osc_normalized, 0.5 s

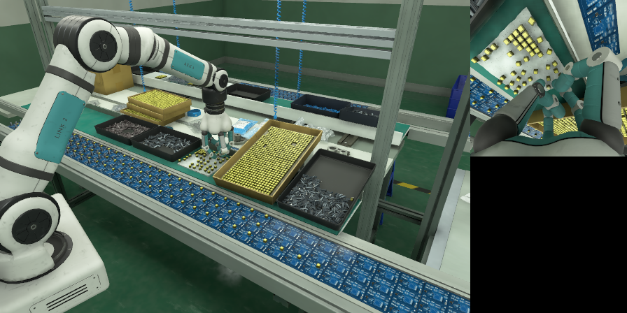R 637 157 31, 0 0 -100, 30 -95 0, 29, tips 0 27 101, 26 -9 109, 8 11 147, -16 21 108, -14 -4 147. Base. Camera 77 -656 565, 54 69 -49, 78 -62 -2

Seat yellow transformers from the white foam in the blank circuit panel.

[0.002, 0.002, -0.052, 0.000, 0.000, 0.000, 0.63, 0.000, 0.001, -0.007, 0.000, 0.000, 0.000, 0.000, 0.000, 0.000, 0.000, 0.000, 0.000, 0.000, 0.000, 0.000, 0.000, 0.000, 0.000]
